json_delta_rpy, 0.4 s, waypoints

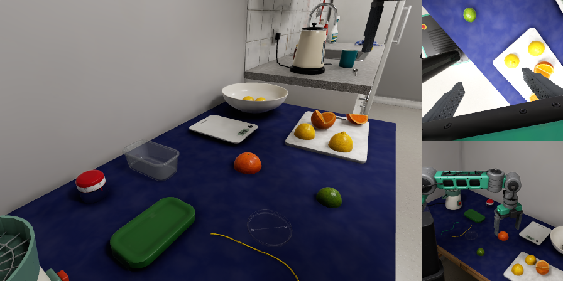R -174 -451 317, 0 0 -100, -1 -100 0, 110. Camera 457 -169 388, -42 -77 -47, -87 49 -2

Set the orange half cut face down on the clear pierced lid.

{"arm": {"position": {"x": 112.9, "y": -67.0, "z": -89.4}, "rotation": {"roll": 0.1, "pitch": -0.2, "yaw": -7.3}, "grip": 0.95}}
